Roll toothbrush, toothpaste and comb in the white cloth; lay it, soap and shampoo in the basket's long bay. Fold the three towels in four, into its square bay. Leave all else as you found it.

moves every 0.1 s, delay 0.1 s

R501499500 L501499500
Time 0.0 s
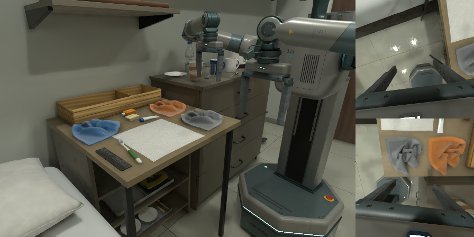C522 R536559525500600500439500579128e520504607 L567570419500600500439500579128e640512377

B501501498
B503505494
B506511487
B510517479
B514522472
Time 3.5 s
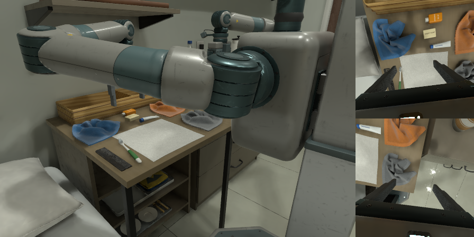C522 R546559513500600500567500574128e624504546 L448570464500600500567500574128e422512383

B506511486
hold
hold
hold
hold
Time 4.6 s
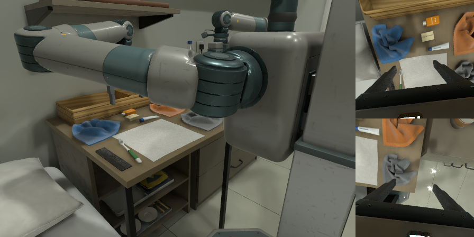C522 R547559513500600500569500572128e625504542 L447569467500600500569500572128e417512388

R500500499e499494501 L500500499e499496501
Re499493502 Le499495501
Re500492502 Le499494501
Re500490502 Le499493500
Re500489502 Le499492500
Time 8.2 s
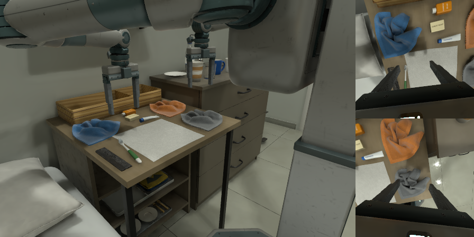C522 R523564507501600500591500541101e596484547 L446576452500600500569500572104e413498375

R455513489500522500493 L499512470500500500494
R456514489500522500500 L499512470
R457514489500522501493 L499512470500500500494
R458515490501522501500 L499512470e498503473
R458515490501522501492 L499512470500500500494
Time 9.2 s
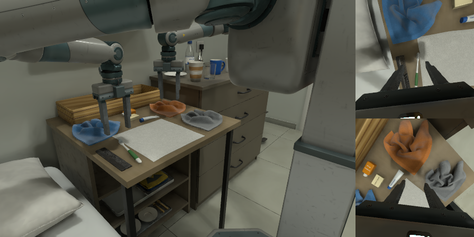C522 R485578499501600500597499474057e557495538 L445587427500600500569500572068e412502349

R462520492501522501493 L500511470500500500494
R463520492500523501500 L499512471
R463521493500523501492 L500512471500500500494
R464522493500523501500 L499512470
R466521494501521501500 L500511472
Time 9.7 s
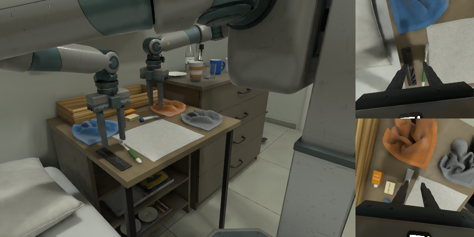C522 R471586496501600500585499447042e546501531 L444592416500600500569500572056e413504339

R477515495501515501500 L500508480
R488507498
R497501500500503501500
hold
hold
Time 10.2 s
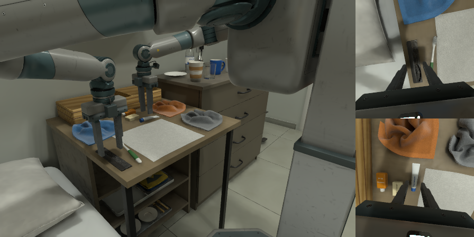C522 R461592494500600500572500431042e538505525 L443595408500600500569500572056e415504332

hold
hold
hold
R503498500 L502498500
hold
hold
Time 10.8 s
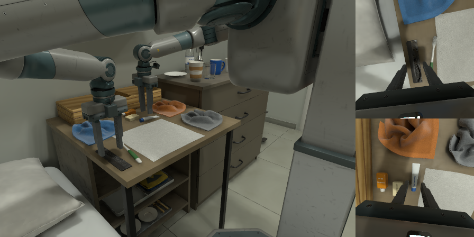C522 R461592494500600500572500431042e538505525 L443595408500600500569500572056e415504332

L502498500
hold
hold
R501509500 L501506500
R500518500 L501513500e500505504
R501525500 L501517499e500505505
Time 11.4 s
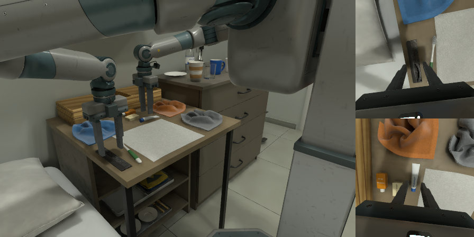C522 R462593494500600500572500431042e539505525 L444596408500600500569500572056e415504332

R500523501 L501516500e500506504
R501517501 L501512500
R501511501 L502508500
R501505500
hold
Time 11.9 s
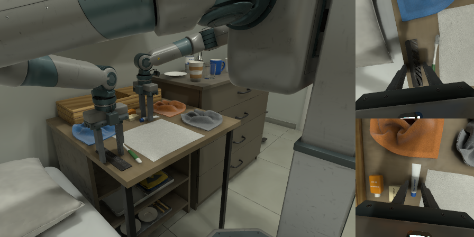C522 R461601494500600500572500431042e538510524 L444602408500600500569500572056e415507333

R501500500
R501499500500500500497 L501499500500500500497
R501499500500500500496
R502499500500500500497 L501499500500500500497
hold
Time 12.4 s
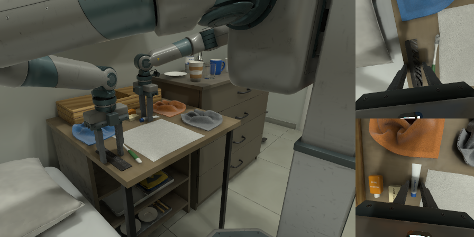C522 R461602494500600500572500431036e538511523 L444602408500600500569500572050e415507333

R502499500500500500497 L501499500500500500497
R501499500
R501499500500500500497 L501499500500500500497
hold
R501499500500500500497 L501499500500500500497
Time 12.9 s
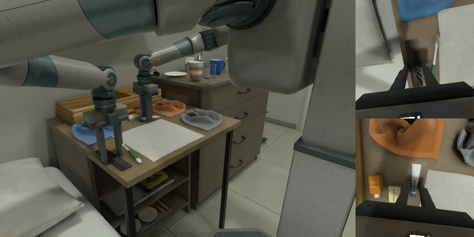C522 R461602494500600500572500431030e538511523 L444602408500600500569500572044e415507333

hold
R501499500500500500497 L502499500500500500497
hold
R501499500500500501497
L501499500
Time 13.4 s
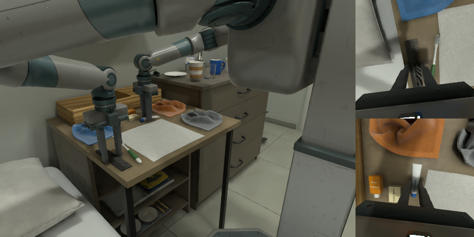C522 R461602494500600500572500431023e538511523 L444602408500600500569499572039e415507333

hold
R502499500500500500500
R502499500500500500497
R501499500500500500496
R501499500500500500508
hold
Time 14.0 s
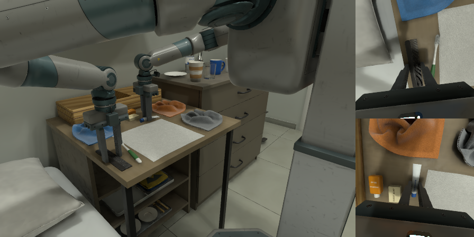C522 R461602494500600500572500431021e538511523 L444602408500600500569499572039e415507333

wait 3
R501492500 L502490500500501501500
R501486501e497490501 L502482501500502501500
R502481501 L503477502500504500500
R503480502 L504478503500505500500
R503483502 L505483505500511500500
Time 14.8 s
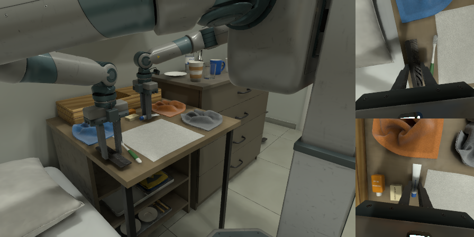C522 R461599495500600500572500431021e538508524 L444598408500600501571500571039e414505333

R503484502 L507487509500516500500
R504486503 L510490513499520500500
R506488504 L512491516499522500500
R508489506 L515492520500523500500
R510490508 L517492523500523500500e496497533
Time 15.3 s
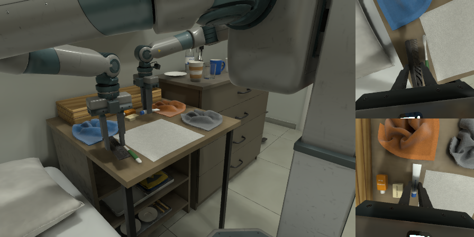C522 R462592496500600500572500431021e540504527 L447592413500600500586500551039e413503340

R512490510 L519493526500523500500e496497537
R514491511 L520494528500522500500e497497540
R516493512 L520495529500522500500
R517494513 L521496528500522500500
R513496510 L520496528500523500500
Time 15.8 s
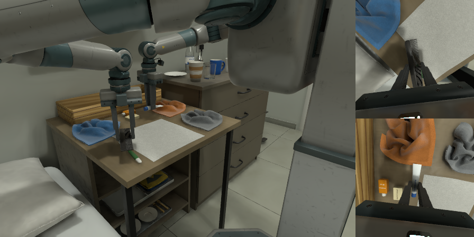C522 R467589500500600500572500431021e544502530 L454590423500600500597500524039e412502352

L520497527501523500500
L519499528501523500500
L520501528501523500500
L521502530500524501500
L522504531500524501500
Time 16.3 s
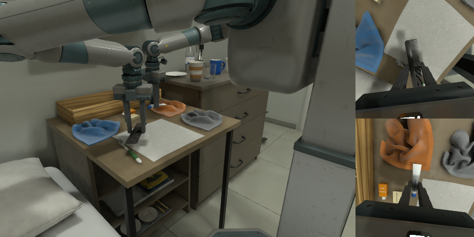C522 R470588502500600500572500431021e547501532 L462590434500600500600500491039e413503368

L523505532500524500500e511501546
L523507532501524500500
L521508529501524500500
L519509525501524500500
L515509520500524500500
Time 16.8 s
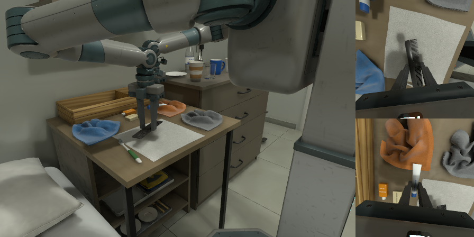C522 R470588502500600500572500431021e547501532 L471593449500600500589500454039e418504388

R501499499 L512509515500523500500
L507509509500517500500
L505509504501510500500
L503509502
L502509501501502500500
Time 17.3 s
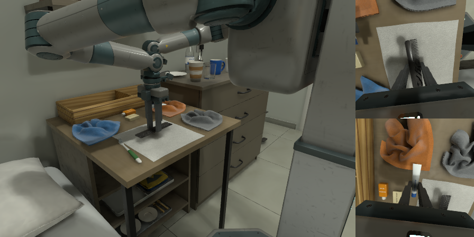C522 R470588502500600500572500431021e547501532 L475597454500600500574500433039e420506394

L502510501500502500500
L501509500500502500500
L501507500
hold
hold
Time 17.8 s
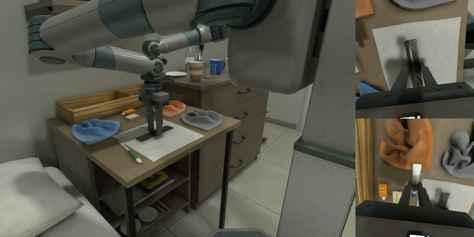C522 R470588502500600500572500431021e547501532 L475601454500600500573500431039e421508394

hold
hold
L501499499500500500511
hold
hold
hold
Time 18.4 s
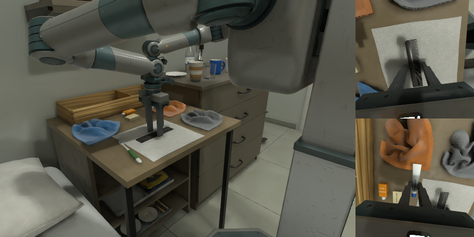C522 R470588502500600500572500431021e547501532 L475601454500600500573500431050e421508394

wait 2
L500491499500499501500
L500483498500497501500
L499478497500496500500
L498479495500495500497
L497484492500490500496
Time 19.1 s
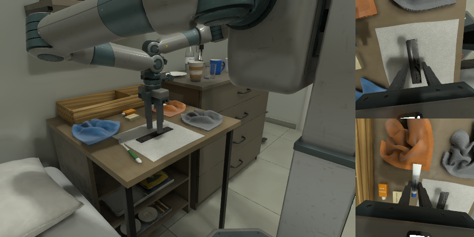C522 R470588502500600500572500431021e547501532 L475596454500600500575500434047e420505393

R501499499 L495488487500484500500e494492488
R503499495 L493490480500479500500e492496480
R505499490 L491491473500477500497e490497473
R508499481 L489492467500476500500
R510499473 L488493463500476500500
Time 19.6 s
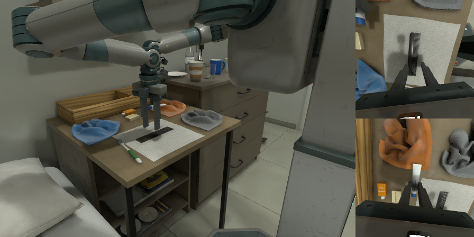C522 R471588500500600500572500431021e548502532 L471591445500600501590500457043e416503384

R512499466 L487494461500476500500
R514499462 L488495461499477500497
R513499462 L489496463499477500496
R512499463 L491497466499477500497
R509500465 L493499469500477500500
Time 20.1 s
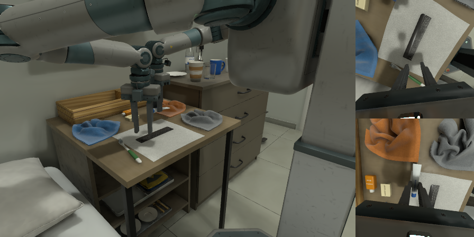C522 R476588485500600500572500431021e545503530 L466590430500600500599500490037e413504367

R506500466 L494500471500477500500
R503501465 L495502472500477500500
R502503464 L495503473500477500497e499502469
R501504464 L495505474500477500496
R500505465 L496505475500478500497
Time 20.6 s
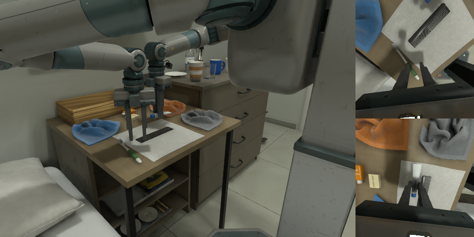C522 R477589472500600500572500431021e541505527 L464590419500600501598500520033e412505356

R499506468 L497506478499478500500
R499507471 L498507480499478500497
R500507478 L499507485500477500500
R500508484 L500508490500478500500
R501508491 L500508494500485500500
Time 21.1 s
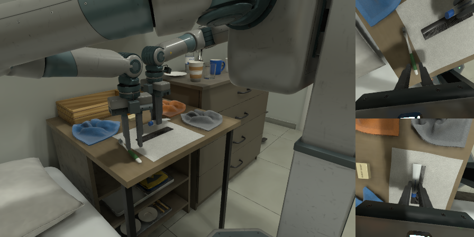C522 R476592460500600500572500431021e533509520 L462594411500600500585500553028e413508344

R501510495 L501510498500492500500
R501511499 L501511500
R501512499 L501513500
R501513499 L502514500
R501513499 L501515499
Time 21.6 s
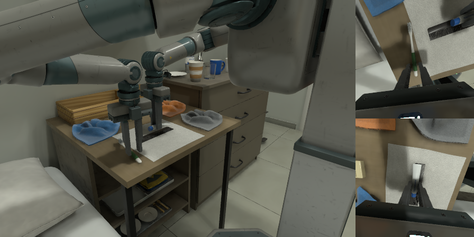C522 R476597458500600500572500431021e533512519 L462599410500600500581500559028e414512343

R501510500 L501510500
hold
R502501500
hold
hold
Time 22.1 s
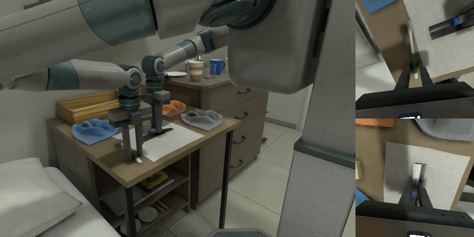C522 R476600458500600500572500431021e533514518 L462602410500600500581500559028e415513343

hold
R501499500500500500511 L501499500500500500497
L501499500500500500496
hold
L501499500500500500497
hold
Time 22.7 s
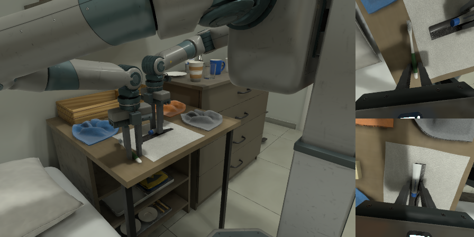C522 R476600458500600500572500431032e533514518 L462602410500600500581500559021e415513343

L502499500500500500497
hold
L502499500500500501497
hold
L501500500500500500497
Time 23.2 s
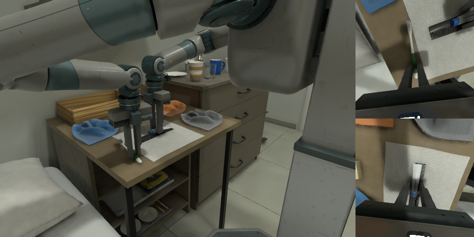C522 R476600458500600500572500431032e533514518 L462602410500600500581500559015e415513343

hold
hold
hold
hold
R501491500 L501493500499501501500e497493505
R501483500e498487503 L501486500
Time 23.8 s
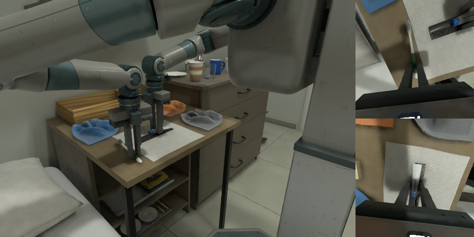C522 R476600458500600500572500431032e533514518 L462602410500600501581499559015e415513343

R501476501 L501481501500502500500
R502477501 L501480501500502500500
R502481501 L501482502500503500500
R502486501 L502484503500504500500
R502491503499500501500 L502487505500510500500
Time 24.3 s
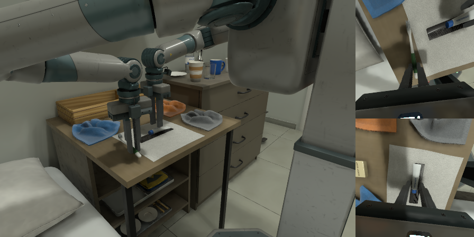C522 R476592458500600500572500431032e533508520 L462595411500600500583500556014e413508344

R502496505499500501503 L502489507500516500500
R502499509498500502500 L502490511500521500500
R501500514498500502500 L503491516500523500500
R500500519498500502500 L504491520500523500500
R499501523498500502500 L505492523500523501500
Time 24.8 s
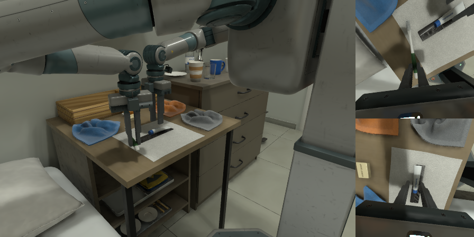C522 R476591461498600498572500431035e535507522 L462591414500600500593500537014e413506348

R499501527498500502500 L504493525500523501500
R498502530498500503504 L505494525500524500500e500491532
R498503534498500503500 L505495525500524500500
R498505537498500502505 L506496524500523500500
R497506540497500502500 L506498523500523500500
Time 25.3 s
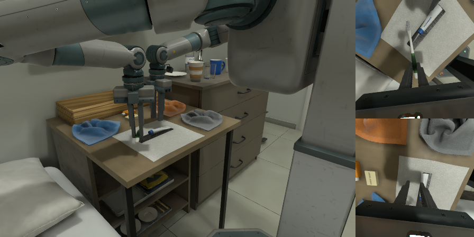C522 R475592472495600495573500431035e543507528 L464589424500600500600500504014e412503360

R497507540498500502500 L506500523500522500500
R498505530 L507502523501522500500
L508504523501522500500
L508506523501522501500
L507507522500522501500
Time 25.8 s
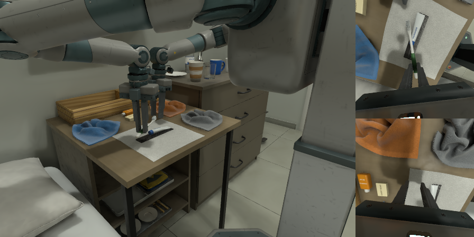C522 R474594486493599493572500431040e551508532 L466590435500600500595500469014e414502373

L507508521500522501500
L507508519500523500500
L506509515501523500500
L505509510501521500500
L503509506500515500500
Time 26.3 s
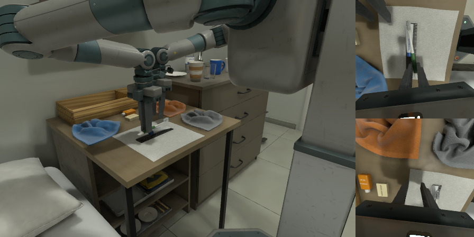C522 R474594486493600493572500431040e551508532 L469593443500600500580500440014e416503381

L502509503500509500500e502501507
L502509502
L501510501
L501510500
L501510500500501500500
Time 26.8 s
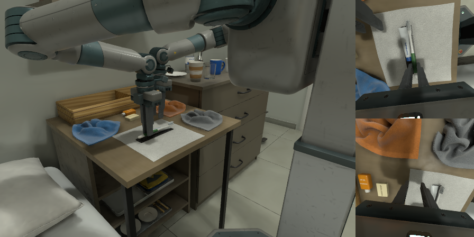C522 R474594486493600493572500431040e551508532 L469598444500600500573500432014e416505383

L501507500
L501504500
hold
hold
hold
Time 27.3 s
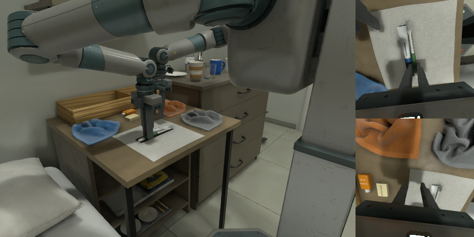C522 R474594486493600493572500431040e551508532 L469600444500600500572500431014e417506383

hold
hold
L501499499
hold
hold
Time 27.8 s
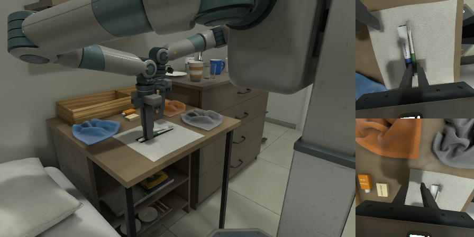C522 R474594486493600493572500431040e551508532 L469600444500600500572500431014e417506383

L501499499500500500509
hold
L501499500
hold
hold
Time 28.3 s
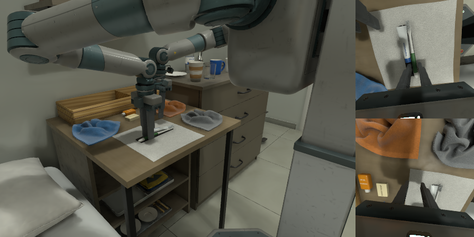C522 R474594486493600493572500431040e551508532 L469600444500600500572500431023e417506383

hold
L501490499
L500482499
L500476499
L499477499500500500503
L499482499
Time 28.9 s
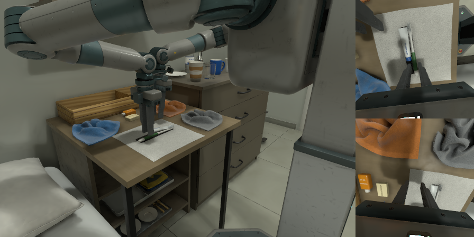C522 R474594486493600493572500431040e551508532 L469594444500600500572500431025e416502383

L498487499500500500504
L495493501
L490497504500500500503
L482500509
L475502513
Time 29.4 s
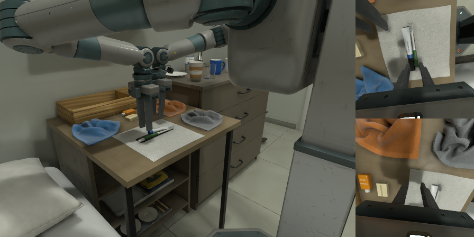C522 R474594486493600493572500431040e551508532 L467591445500600500572500431032e415500382

L470503517
L467504518500500501505
L467505519e501498504
L468506518500500501503e501498505
L474506516
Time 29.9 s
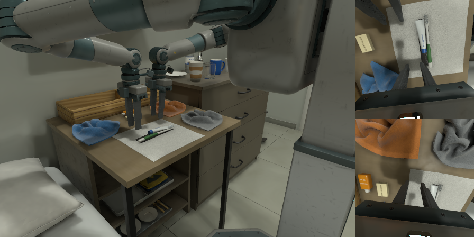C522 R474594486493600493572500431040e551508532 L453593453500600500572500431040e415499381

R501500500 L480506512
R501501500 L488506508
R501502500 L493507504
R501505499 L497508502
R501508499 L498509502
